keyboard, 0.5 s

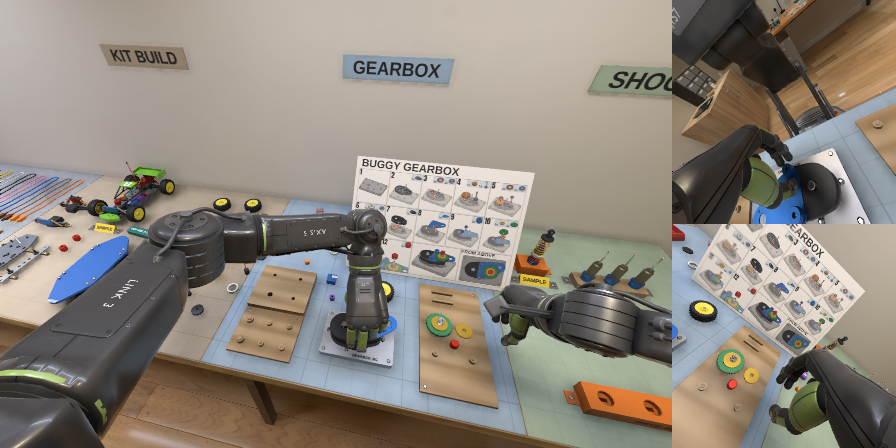R 316 509 290, 0 100 -1, 21 1 98, 30, tips 15 25 124, 24 69 126, 6 69 125, -10 40 66, -21 39 59. L 39 554 307, 1 100 0, 0 0 100, 24, tips 15 -28 124, 24 -66 126, 7 -67 125, -10 -40 66, -21 -39 60. Base. Camera 622, 0 65 76, 100 0 0

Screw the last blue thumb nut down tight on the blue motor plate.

L> a3 f1 s2 q56
